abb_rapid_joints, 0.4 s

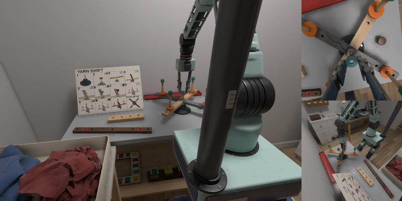R joints 2 25 1 106 0 50 -1, 500 -12 150, 0 0 -100, 0 -100 0, 33. Torso joints 342. Base. Camera -299 287 487, 89 -11 -44, -14 -99 -3
MoveAbsJ [2.0,24.5,0.7,105.7,-0.3,49.9,-1.0], vmax, fine, tool0;
g_MoveTo 32.6;
Set_torso [341.8];
Set_base [0.0,0.0,0.0];

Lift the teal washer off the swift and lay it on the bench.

MoveAbsJ [2.4,19.8,0.6,121.2,-0.3,38.9,-1.4], vmax, fine, tool0;
g_MoveTo 24.1;
